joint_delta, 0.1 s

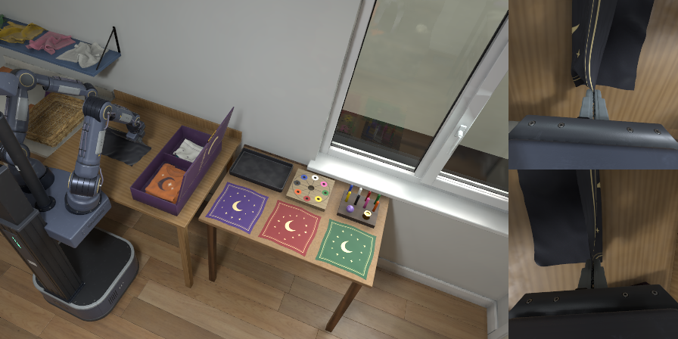R joints -27 36 -26 104 5 27 -92, 518 -140 125, 28 14 -95, 96 2 29, 2. L joints -9 43 4 87 -26 58 -62, 519 129 127, -2 -1 -100, -100 -1 2, 2. Torso joints 484. Base. Camera -639 -1207 1564, 64 21 -74, 39 -92 7

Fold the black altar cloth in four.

R502488506561498423495498 L504507501514506507501498 B500500500
